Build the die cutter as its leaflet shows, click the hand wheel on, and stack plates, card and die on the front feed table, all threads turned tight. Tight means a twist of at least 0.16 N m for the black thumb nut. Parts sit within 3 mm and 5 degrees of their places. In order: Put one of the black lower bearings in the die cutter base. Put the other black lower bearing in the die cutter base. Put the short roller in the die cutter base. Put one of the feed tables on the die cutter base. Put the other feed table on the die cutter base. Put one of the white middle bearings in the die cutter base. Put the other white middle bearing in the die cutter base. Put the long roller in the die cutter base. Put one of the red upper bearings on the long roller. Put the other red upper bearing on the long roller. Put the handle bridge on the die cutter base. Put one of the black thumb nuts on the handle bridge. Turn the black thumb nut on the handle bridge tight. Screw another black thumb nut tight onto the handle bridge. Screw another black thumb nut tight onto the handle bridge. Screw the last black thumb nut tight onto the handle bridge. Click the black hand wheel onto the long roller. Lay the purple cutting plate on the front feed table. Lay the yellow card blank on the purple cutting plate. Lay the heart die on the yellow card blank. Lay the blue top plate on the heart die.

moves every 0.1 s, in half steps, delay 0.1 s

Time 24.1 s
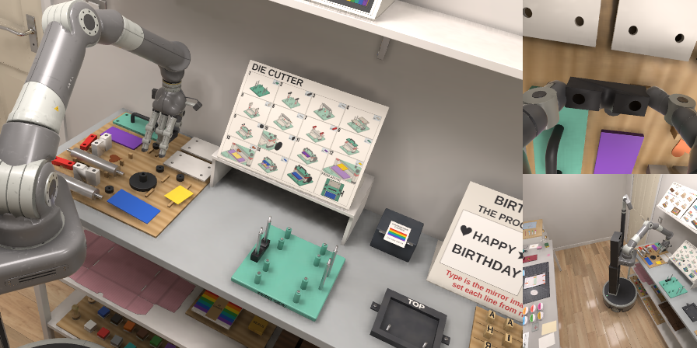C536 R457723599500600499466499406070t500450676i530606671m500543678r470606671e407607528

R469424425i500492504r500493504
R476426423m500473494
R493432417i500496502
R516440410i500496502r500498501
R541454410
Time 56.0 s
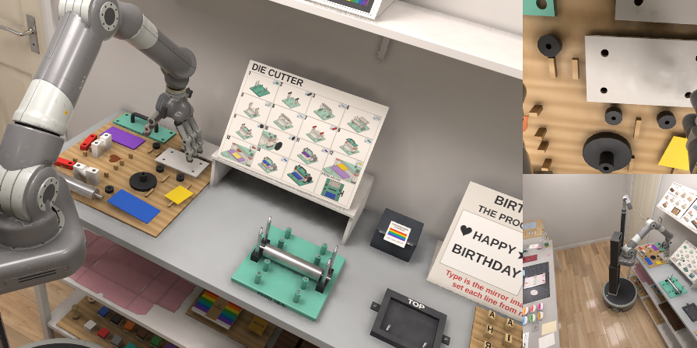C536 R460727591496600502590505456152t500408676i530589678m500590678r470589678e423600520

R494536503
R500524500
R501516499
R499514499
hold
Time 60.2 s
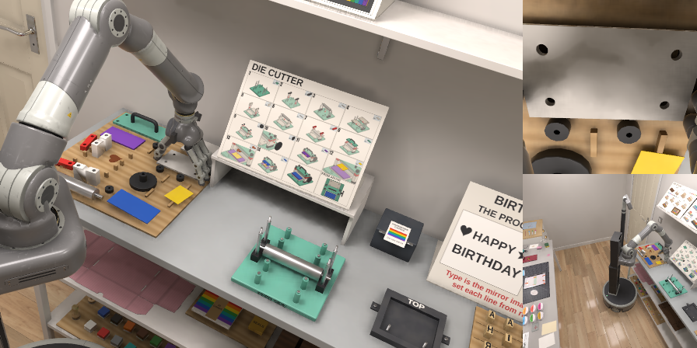C536 R472738578501600500590499456152t500409675i530587679m500588678r470587678e428601520

Rt500504502i500499500m500500501r500499501
Rt500512505i500496502m500496502r500495502
Rt500520507i500491503m500491503r500490503
Rt500523507i500489504m500488504r500488504
Rt500523506i500489503m500488503r500488503
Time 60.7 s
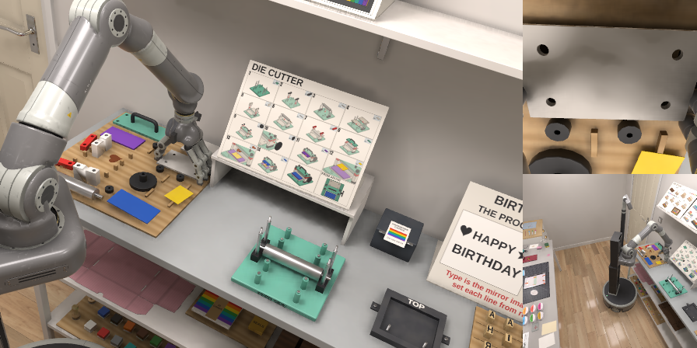C536 R472738578501600500590499456151t500411676i530585679m500586679r470584679e428601520

Ri500489503r500489503
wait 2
R496486502
R492468503
R490438505
R493412502
R497396500
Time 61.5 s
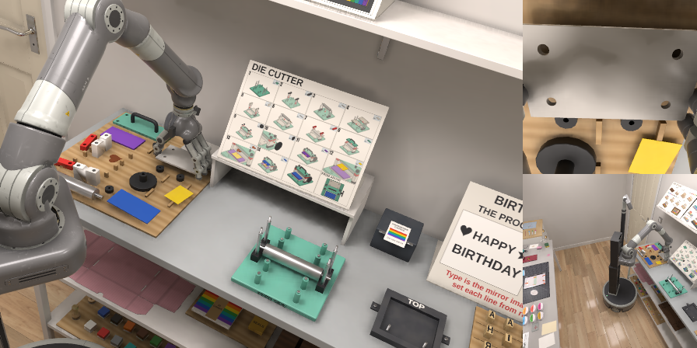C536 R471728579501600500590499456151t500412676i530585679m500586679r470584679e425595515

R501392499
R503394491
R505398477499500501500
R511410453
R518428429
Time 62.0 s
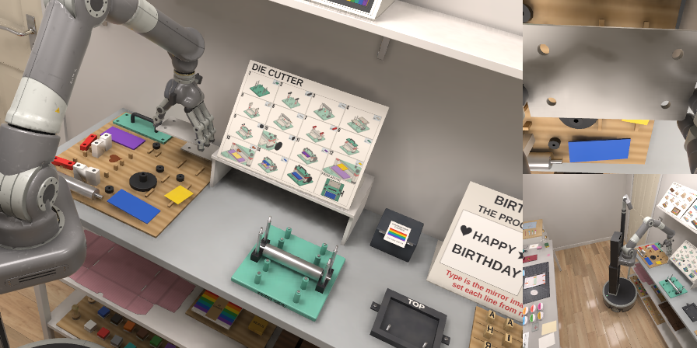C536 R471699575501600500590499456151t500412676i530585679m500586679r470584679e420583501

R524454410
R527476399
R527490396
R525496395
R525500395
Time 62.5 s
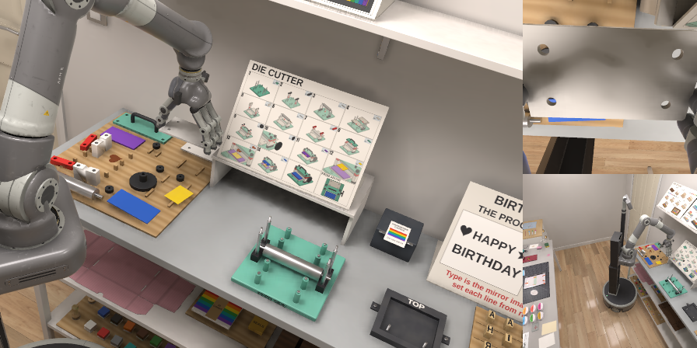C536 R478690549501600500590499456151t500412676i530585679m500586679r470584679e419573482

R525500395
R527500396
R531500397
R539500400
R548498402
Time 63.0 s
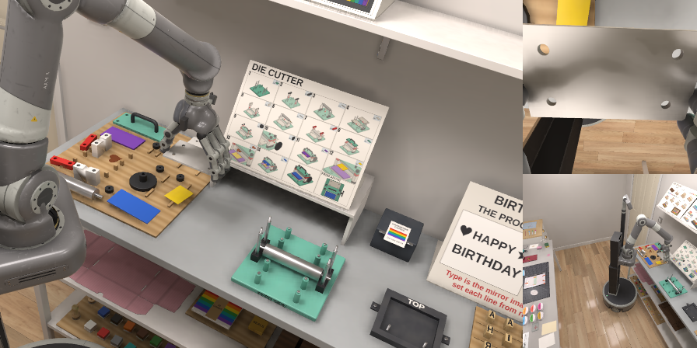C536 R485690520501600500590499456151t500412676i530585679m500586679r470584679e418568468

R557498411
R565500416
R573502423497502500500
R581500428
R583498432
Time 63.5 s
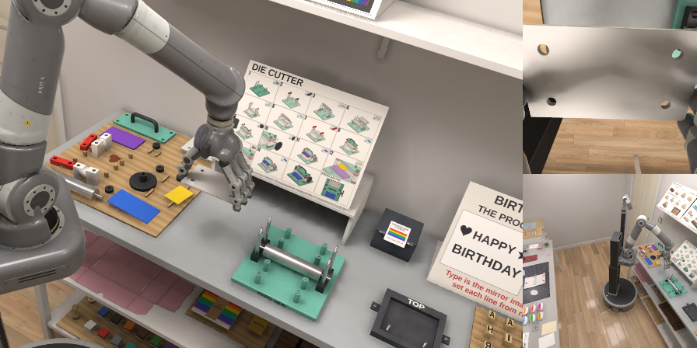C536 R505690494500600499590499456151t500412676i530585679m500586679r470584679e425570468

R587498434
R586500435
R587500437
R587504437501502499500e561528517
R584512437
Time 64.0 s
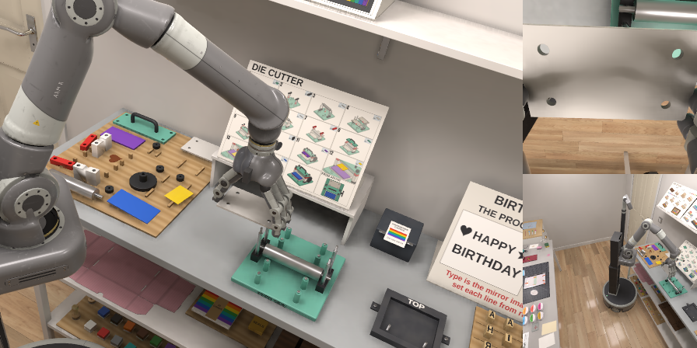C536 R527690477500600499590500455151t500412676i530585679m500586679r470584679e441576472

R577532441
R568554448
R551578463t500521505i500488503m500488503
R530594479
R512600490
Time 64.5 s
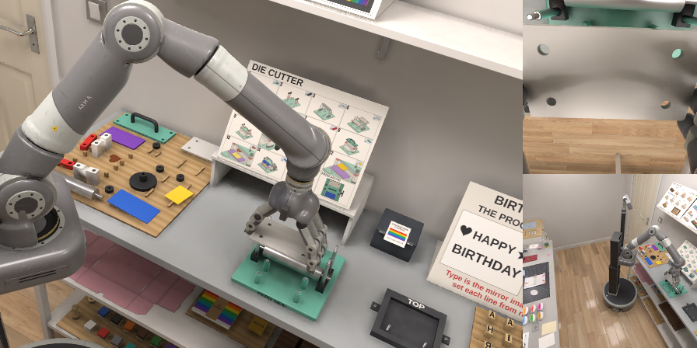C536 R546708463500600500589500455151t500411676i530585679m500586679r470584679e461589474

R501596499
R499572501
R497544503
R497520500
R497506500
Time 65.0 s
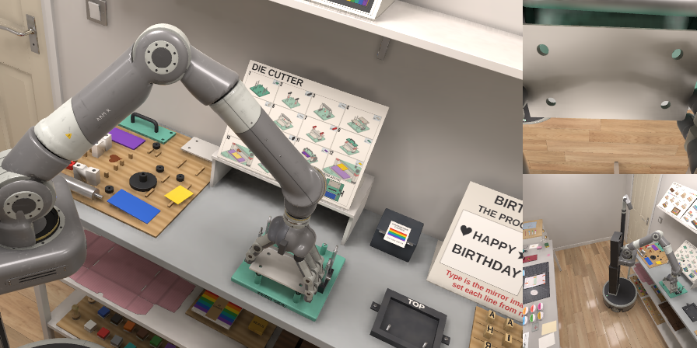C536 R546725462500600500589500455151t500411676i530585679m500585679r470584679e468595475

hold
hold
hold
R500500500
R501504501500502500500
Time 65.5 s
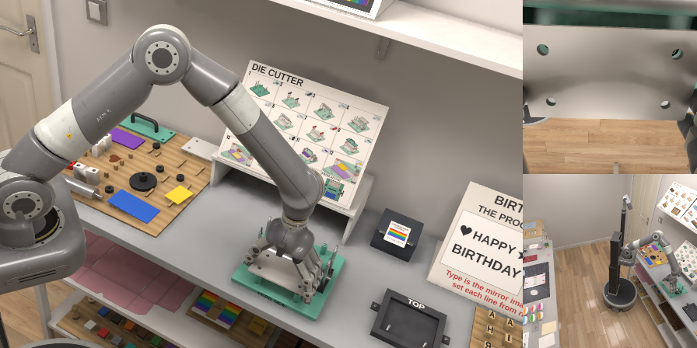C536 R546725462501600500589499455151t500411676i530585679m500585679r470584679e468595475

R501508501
R501510501499502499500
R500510500
R499510499
R501510499
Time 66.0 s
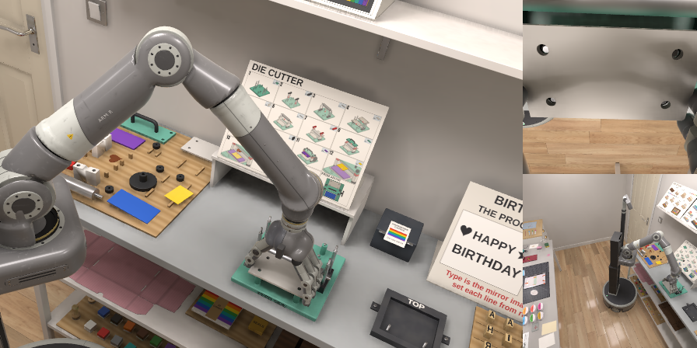C536 R546728462501600499589498454151t500411676i530585679m500585679r470584679e469597476

R500510500
hold
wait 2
Rt500516505i500491503m500491503r500493502
R500502500500500500500t500505502i500497501m500497501r500498501
Rt500499500i500501500m500501500r500501500
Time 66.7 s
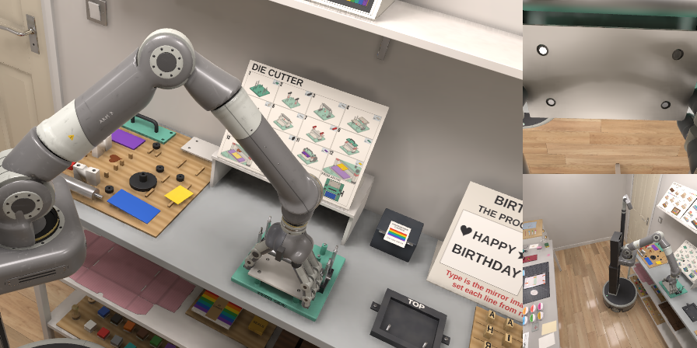C536 R546729462501600499589499454151t500411676i530585679m500586678r470584678e470597476

Rt500498500i500502500m500502500r500502500
Rt500497500i500503500m500503500r500503500
hold
hold
Ri500501500r500502500
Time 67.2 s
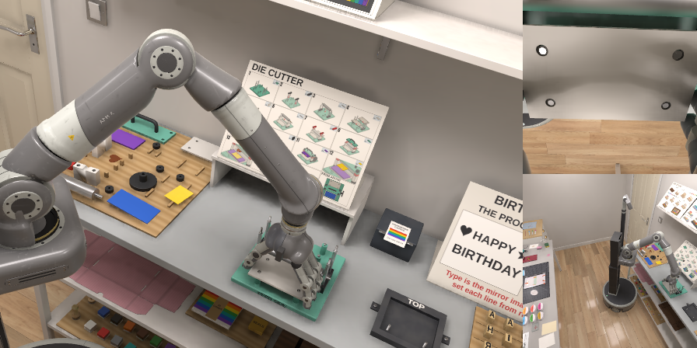C536 R546729462501600499589499454152t500407675i530589678m500589678r470588678e470597476

R500496500m500501500
R500482500i500501500
R497470506500498500500
R481468532500480500500
R464472562500458500500
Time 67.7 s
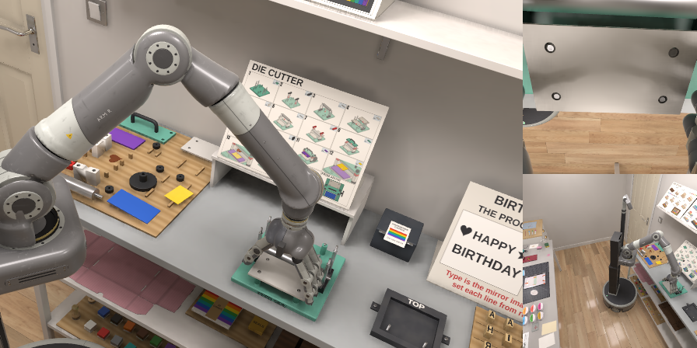C536 R545724465501600500591499459152t500407675i530591678m500591678r470590678e466594476

R452478586499442499500
R445484596499434499500
R438490598500432500500
R435494595500432500500
R432498593500430500500
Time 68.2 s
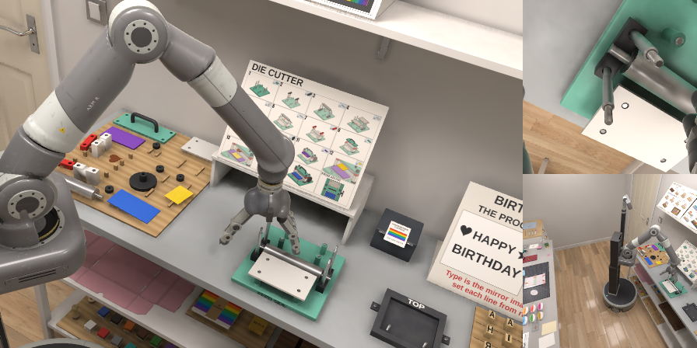C536 R529720491503600500598497521152t500407675i530590678m500591678r470590678e454585479

R426504590500430500500
R422510586501432501500
R419512580501432501500
R416514578500432500500
R413518575500434500500
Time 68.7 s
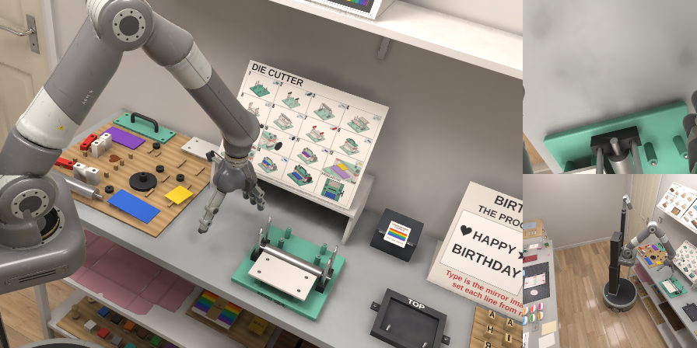C536 R507723515503600502563497578152t500407675i530590678m500591678r470590678e446581481

R412520576501434501500
R413520575501432501500
R413520572501434501500e484504526
R412520573501434501500
R417518579501432501500
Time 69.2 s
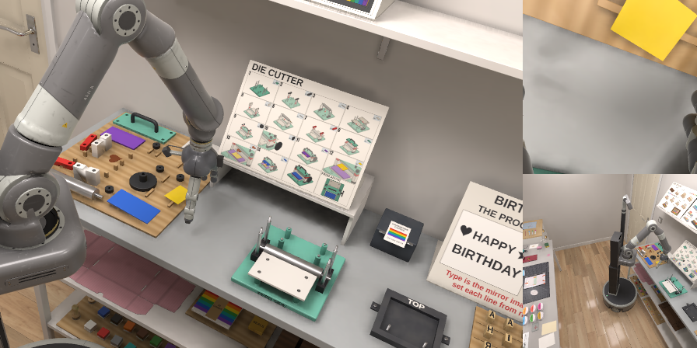C536 R483728537500600504502496600152t500407675i530590678m500591678r470590678e442582487

R429514581501432501500
R442508588503436500500
R455504595501442501500
R475498605501450501500
R492494613501460501500
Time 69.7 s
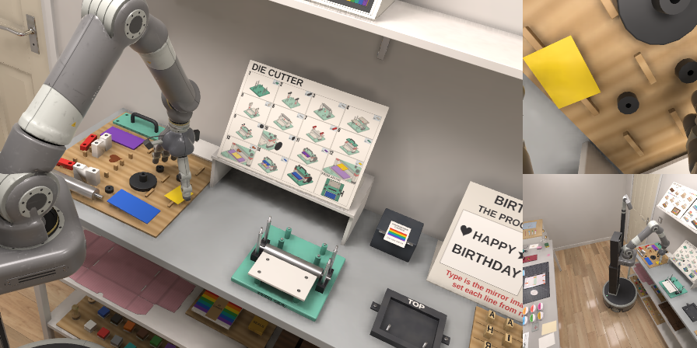C536 R468730563498600504445496583152t500407675i530590678m500591678r470590678e443589498

R505488614501464501500
R515484616503466500500
R522484614503466500500
R523484612501466501500
R520484607501468499500
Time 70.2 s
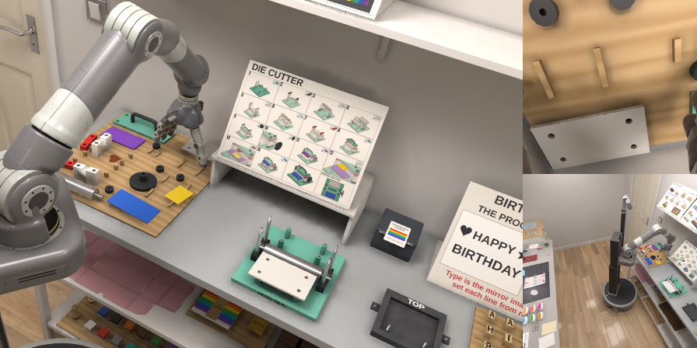C536 R473726595495600502420495560152t500407675i530590678m500591678r470590678e449606513

R517486599501472499500
R512488575503480500500
R511492549503486500500
R508494524
R502498507
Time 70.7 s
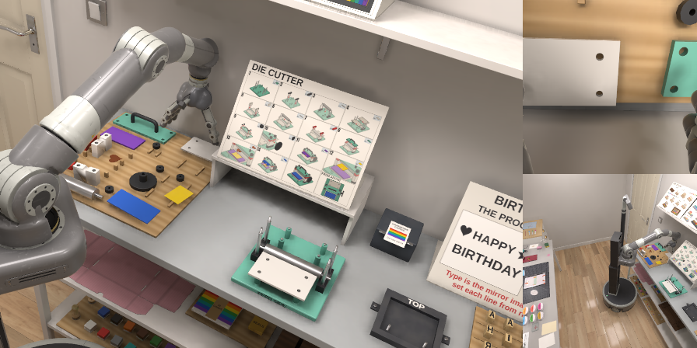C536 R476724613495600502411494544152t500407675i530590678m500591678r470590678e450621523

hold
hold
hold
hold
R501510499
R501522499500498500500
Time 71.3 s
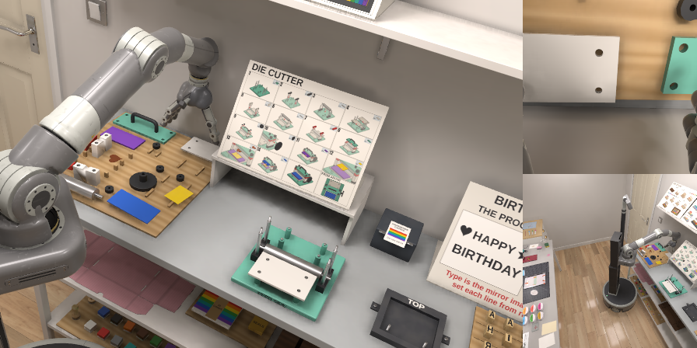C536 R476724613495600503411494545152t500407675i530590678m500591678r470590678e450621523

R501534499
R501538499
R501532499
R501522499
R500512500
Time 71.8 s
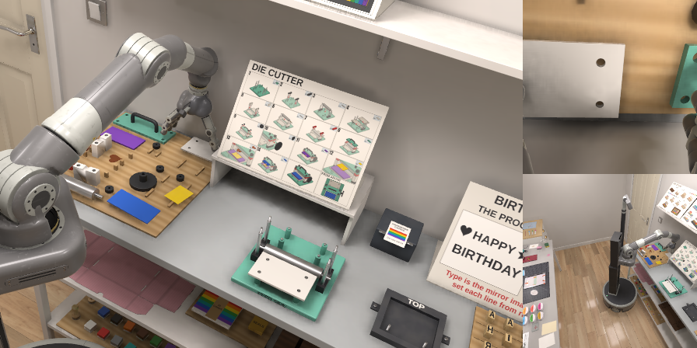C536 R477733613495600502410494544152t500407675i530590678m500591678r470590678e451625525

R499510499
R499508499
R499506499500500500500t500501501
R496506499t500502501
R490506499
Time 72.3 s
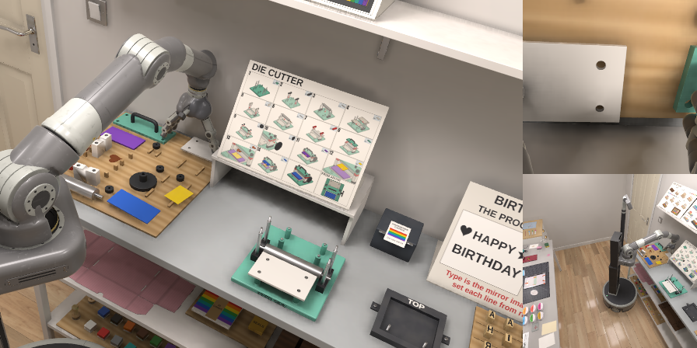C536 R476734613497600502410496544152t500406675i530590678m500591678r470590678e450625525

R486504500
R483504501t500504502
R480504501
R480502501t500505503
R482502502t500506503
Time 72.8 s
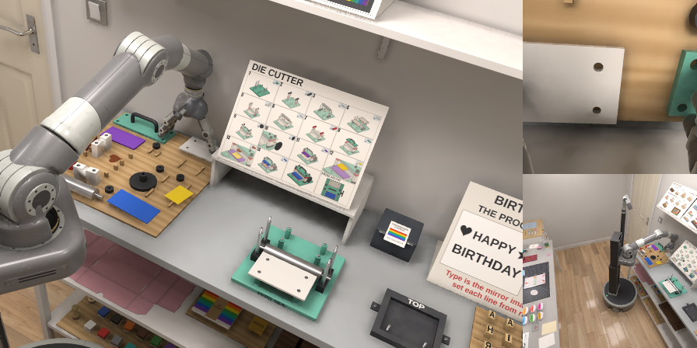C536 R473734613497600502410496544152t500404675i530590678m500591678r470590678e449623525

R484504502t500506503
R489504500t500507503
R493502499
R496494499t500507503
R497486500
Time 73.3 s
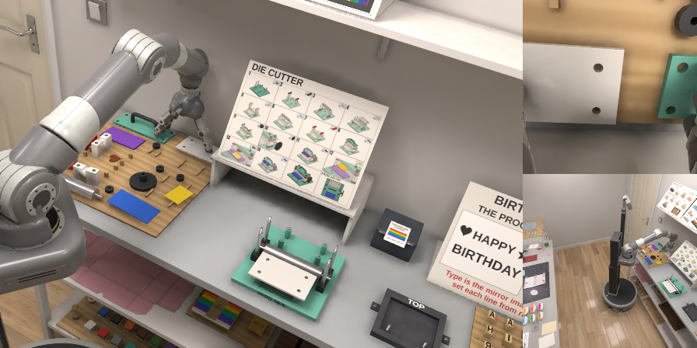C536 R471734613497600502410496544152t500407676i530590678m500591678r470590678e448622525

R499480501t500505501
R500478500t500499499
R500486500t500496498
Rt500495498
R500500500
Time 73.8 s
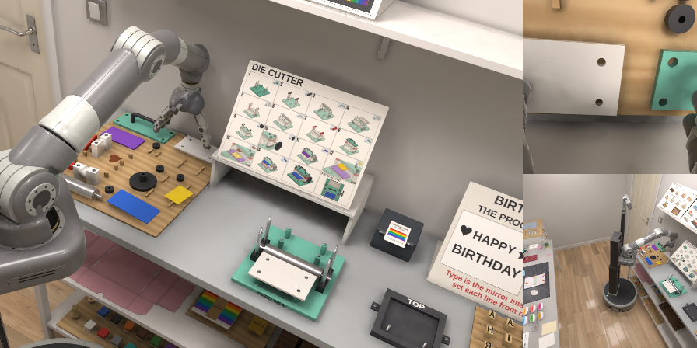C536 R470729613496600502410495544152t500410677i530590678m500591678r470590678e448621524

hold
R501500499
R515502495
R531504491499502499500
R545504484498502496500
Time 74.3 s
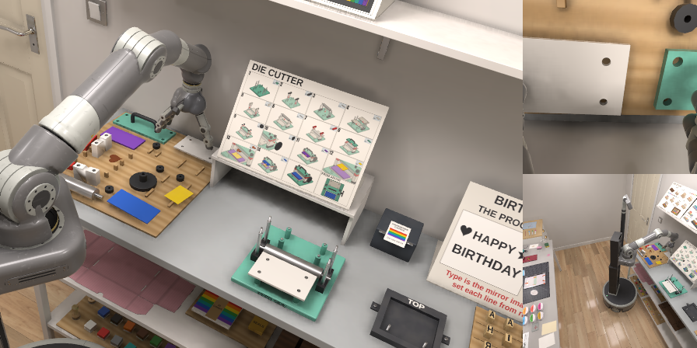C536 R474730612496600502411496544152t500408676i530590678m500591678r470590678e449622524

R552506480498502496500
R552508480498504496500
R543514483
R525524491
R508530497
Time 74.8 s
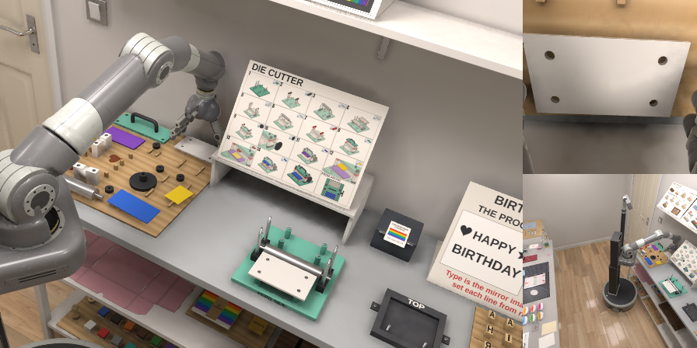C536 R485734607499600501411498546152t500408676i530590678m500591678r470590678e453624523

R500524500
R500516500
hold
R500504500
Rt500499500
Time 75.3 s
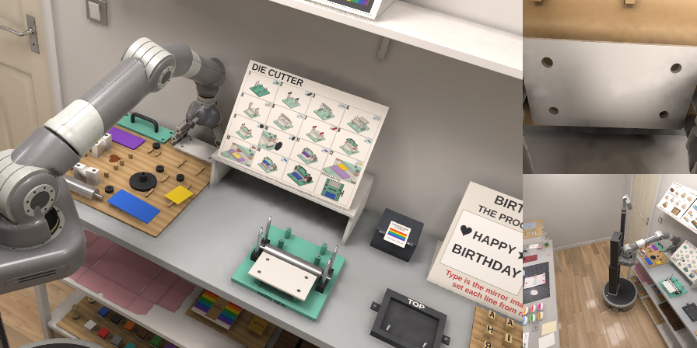C536 R486738608499600501411499546152t500408676i530590678m500591678r470590678e454626524

hold
hold
hold
Rt500505500i500495500m500495500r500495500
hold
hold
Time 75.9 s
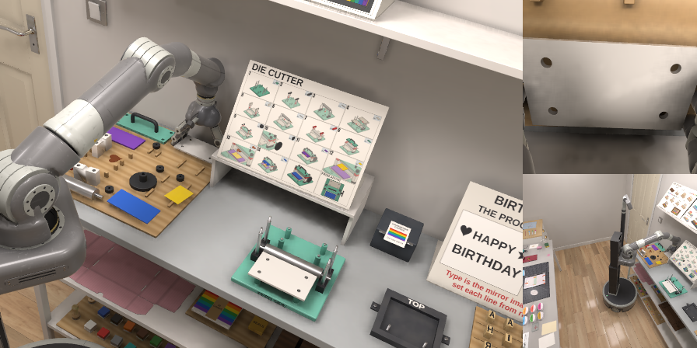C536 R486738607499600501411499546152t500409676i530587678m500587678r470587678e454626524

Rt500501500i500501500m500501500r500501500
Rt500509504i500497502m500497502r500496502
Rt500517506i500492503m500492503r500492503
R500500500t500523507i500488503m500488503r500488503
Ri500489503m500489503r500489503
Rt500522506r500489503
Ri500490503
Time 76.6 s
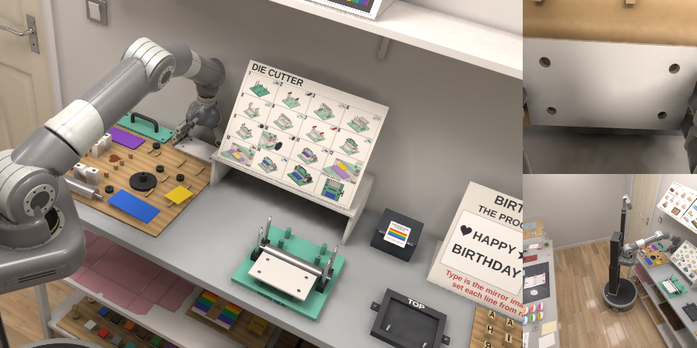C536 R486738607499600501411499546151t500411676i530585679m500585679r470585679e454626524

hold
Rm500490503
hold
R496494499
R490480499
R481468479
R469462446
R462460420
R458460411
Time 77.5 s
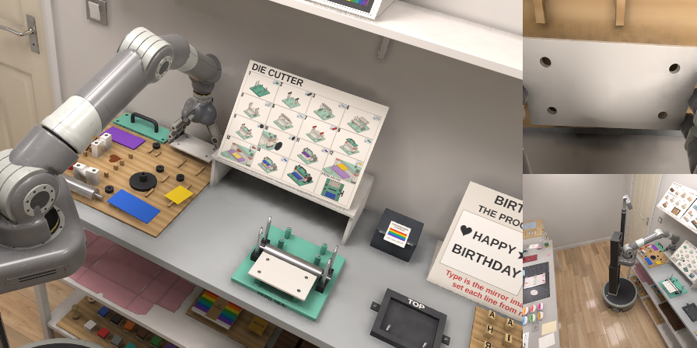C536 R480731600499600501411499546151t500411676i530586679m500585679r470585679e451611515

R456462409
R456464409
R463464408
R473464403e468436437
R497470404
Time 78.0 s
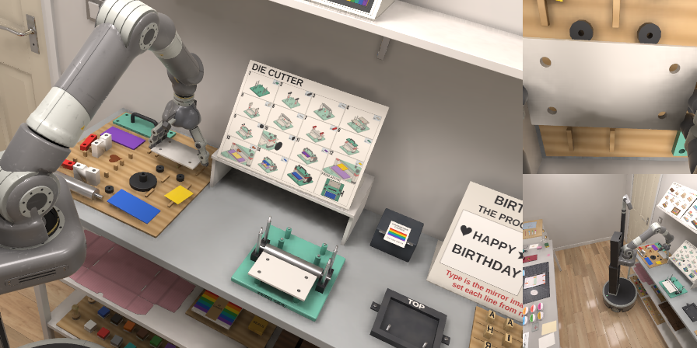C536 R469721574500600502411499546151t500411676i530586679m500586679r470585679e444589497

R527476407
R556486418
R579496431
R590504445
R595506452497500500500
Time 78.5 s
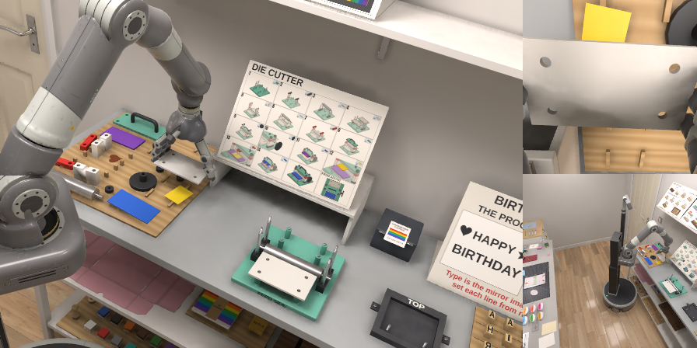C536 R481717551499600502411498546151t500411676i530586679m500586679r470585679e447583484

R596508453
R595508455
R595508455
R598506455
R596506453
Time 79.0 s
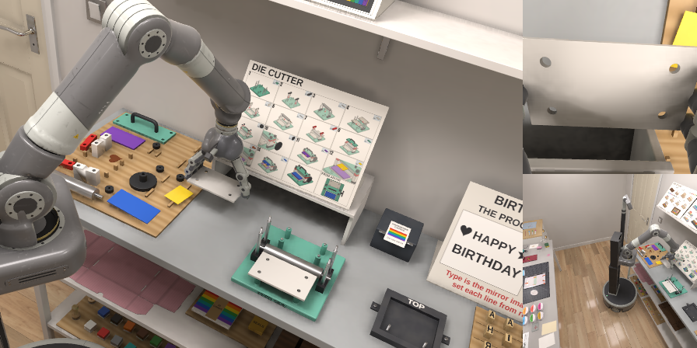C536 R508719538499600501411499546151t500411676i530586679m500586679r470585679e459589479

R595508455
R595508455
R595508455
R593506453
R593506450
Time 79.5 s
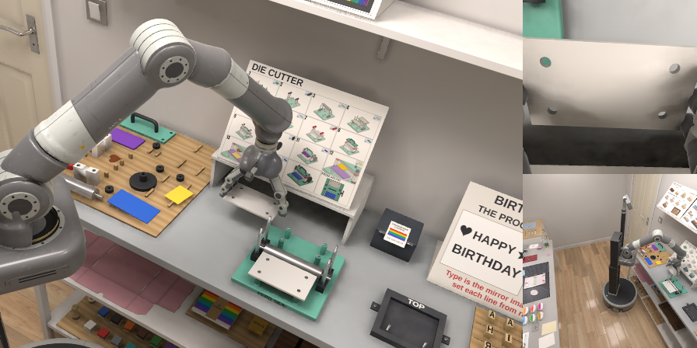C536 R534721525499600500411499546151t500411676i530586679m500586679r470585679e471598474

R592508446
R587510442
R580510435
R570510431
R556508437
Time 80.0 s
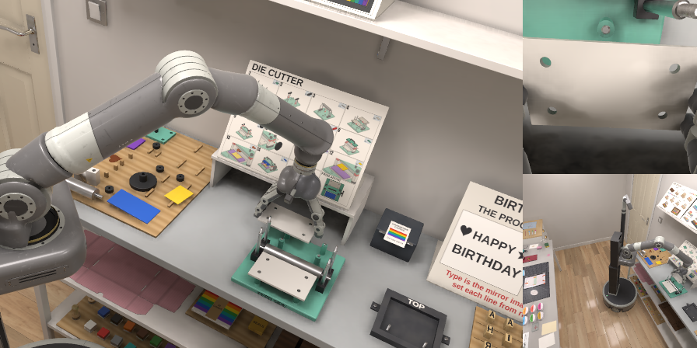C536 R558724508499600500411498546151t500411676i530586679m500586679r470585679e482609467

R537504455
R518502475
R505500491
R499500499499498499500
hold
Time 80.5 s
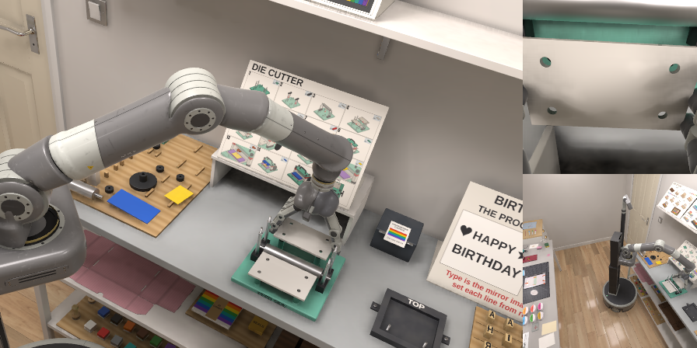C536 R565725500499600501411499546151t500411676i530586679m500586679r470585679e485612464

hold
R500502500
R500506500
R497510500
R497510500
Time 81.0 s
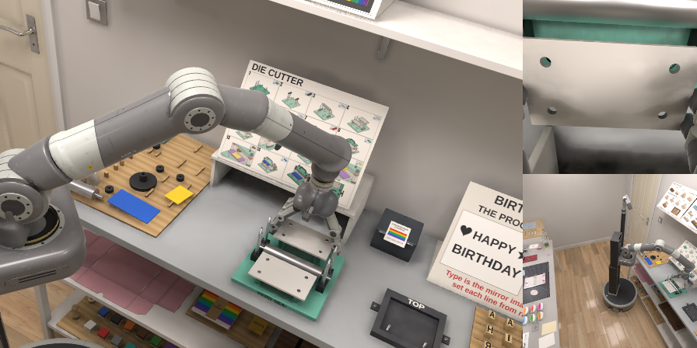C536 R565726500499600500411499545151t500411676i530586679m500586679r470585679e485612464

R500510500
R500508500500498500500
R500508500
R500506500
hold
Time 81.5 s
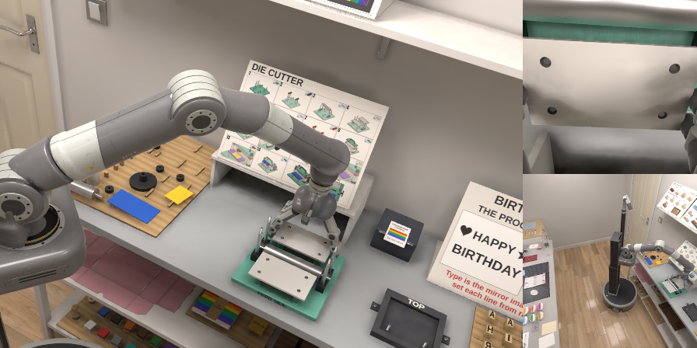C536 R565729500499600500410499544151t500411676i530586679m500586679r470585679e485613464

hold
Rt500515504i500492502m500493502r500492502
Rt500504502i500498501m500498501r500498501
Rt500499500i500501500m500501500r500501500
Rt500498500i500502500m500502500r500502500
Ri500502500m500502500r500502500
hold
R500498500t500500501
R500482500
R500462500
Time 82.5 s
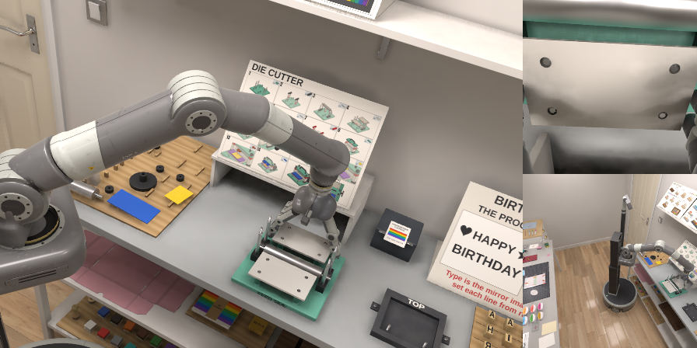C536 R565727500499600500410499544152t500407676i530589678m500589678r470589678e485613464

R500442500i500501500m500501500r500501500
R500432500
R500426500t500500499i500501500m500501500r500501500
R492430503t500504499i500495500m500495500r500495500
R467448518t500511499i500488500m500489500r500488500
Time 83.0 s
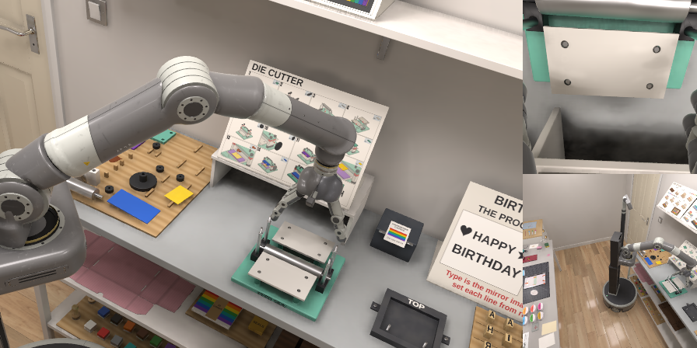C536 R564709500500600500410500544152t500409677i530589678m500589679r470589678e480605463

R440470534t500511500m500489500r500489500
R417486548t500510499i500490499m500490499r500489499
R404494555501500501500t500508499i500490499m500490499r500489499
R398498558500498503500t500507500i500489500m500489500r500489500
R396498558500498503500t500506500i500488500m500488500r500488500e448460523
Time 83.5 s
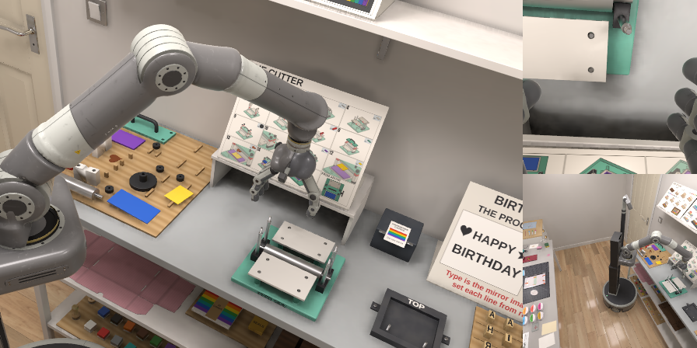C536 R542705513499600501410499544123t500424676i530570678m500571678r470569678e467592466

R396502558t500507500i500488500m500488500r500487500
R397504557t500508500i500488500m500489500r500488500
R398506558500498503500t500508500i500488500m500488500r500488500
R398506558t500509499i500488500m500488500r500488500
R397508557t500510500i500488500m500488500r500488500
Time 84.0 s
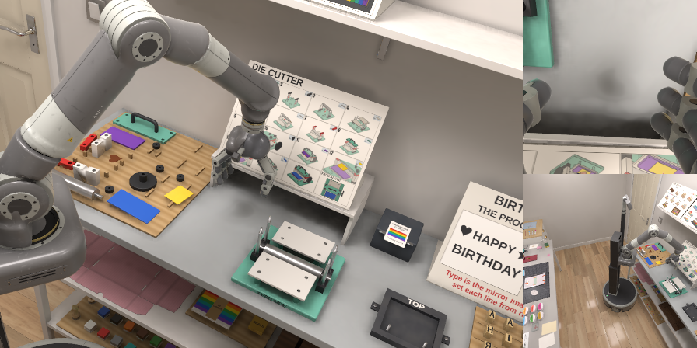C536 R513706530499600501410498543095t500434676i530552678m500553678r470551678e454583472

R397508557501498501500t500511500i500488500m500488500r500488500
R398508558t500511500i500488500m500488500r500488500
R398508558t500511500i500488500m500488500r500488500
R398508558500498503500t500510500i500488500m500488500r500489500
R397508557t500512500i500495500m500495500r500495500
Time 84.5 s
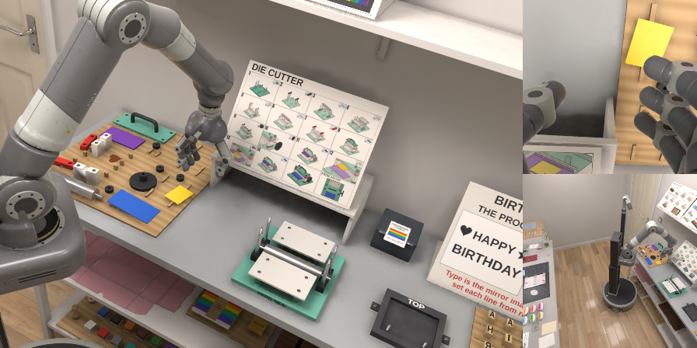C536 R484708547498600501409498542063t500449676i530535678m500535678r470534678e444580479

R398510555t500512500i500495500m500495500r500496500
R398508558501498501500t500512500i500497500m500497500
R397508557t500512500r500498500
R397510557t500503500i500498500m500498500r500498500
R398510558501498501500t500508498i500495499m500494499r500495499
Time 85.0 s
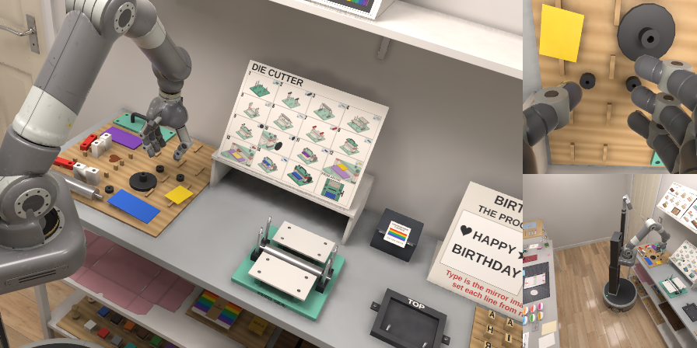C536 R456711563497600501409497541043t500464676i530530678m500530678r470530678e437580488

R398510558t500502499i500499500m500499500r500499500
R400512557t500509498i500497499m500497499r500497499
R397514557501498501500t500502500i500502500m500502500r500502500
R398516558t500503500i500499500m500499500r500499500
R400518557t500499501i500502501m500502501r500502501
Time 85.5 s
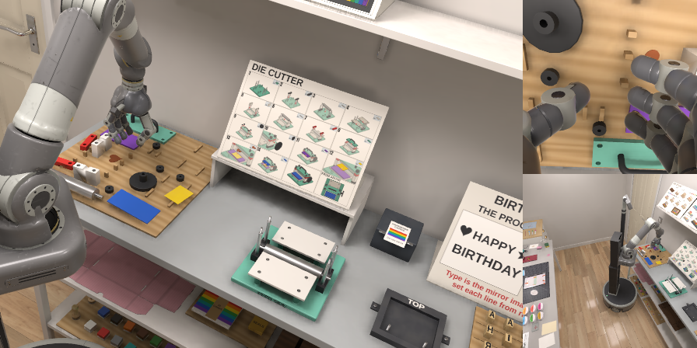C536 R425716582497600501408496540035t500469675i530528678m500528678r470528677e430585501

R404518552501498501500
R412516547
R436512536i500501500m500501500r500501500
R462506522e481510520
R486502509e489502509
